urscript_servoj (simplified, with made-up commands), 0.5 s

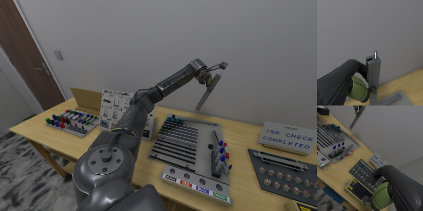R joints 87 45 -51 97 89 -90 5, 503 -178 367, 0 0 -100, 70 71 0, 36, tips 15 21 124, 24 72 125, 6 73 125, -10 40 66, -22 39 60. L joints 76 56 -48 77 46 -69 57, 659 444 334, 40 -15 -90, -76 -60 -24, 16, tips 15 -31 124, 23 -63 125, 6 -63 125, -10 -43 56, -22 -42 51. Torso joints 408. Base. Head 58 33. Camera 73 74 617, 44 71 -54, 85 -53 0
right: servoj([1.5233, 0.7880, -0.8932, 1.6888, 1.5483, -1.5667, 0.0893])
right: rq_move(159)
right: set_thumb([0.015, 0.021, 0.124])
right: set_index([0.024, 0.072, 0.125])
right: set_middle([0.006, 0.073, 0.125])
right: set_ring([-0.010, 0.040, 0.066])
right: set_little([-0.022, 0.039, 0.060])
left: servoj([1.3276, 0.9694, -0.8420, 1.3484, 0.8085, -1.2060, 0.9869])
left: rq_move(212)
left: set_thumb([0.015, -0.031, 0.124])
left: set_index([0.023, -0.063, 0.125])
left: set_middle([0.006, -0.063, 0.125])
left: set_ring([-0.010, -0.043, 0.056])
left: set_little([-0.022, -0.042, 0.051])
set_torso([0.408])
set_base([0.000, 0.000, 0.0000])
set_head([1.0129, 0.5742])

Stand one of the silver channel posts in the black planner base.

right: servoj([1.5241, 0.7901, -0.8920, 1.6952, 1.5492, -1.5678, 0.0937])
right: rq_move(160)
right: set_thumb([0.015, 0.022, 0.124])
right: set_index([0.024, 0.073, 0.125])
right: set_middle([0.006, 0.072, 0.125])
right: set_little([-0.021, 0.039, 0.060])
left: servoj([1.3272, 0.9746, -0.8403, 1.3556, 0.8101, -1.2082, 0.9878])
left: rq_move(250)
left: set_thumb([0.017, -0.056, 0.115])
left: set_index([0.022, -0.051, 0.121])
left: set_middle([0.005, -0.050, 0.119])
left: set_ring([-0.010, -0.042, 0.056])
left: set_little([-0.021, -0.041, 0.051])
set_base([-0.033, 0.057, -0.0003])
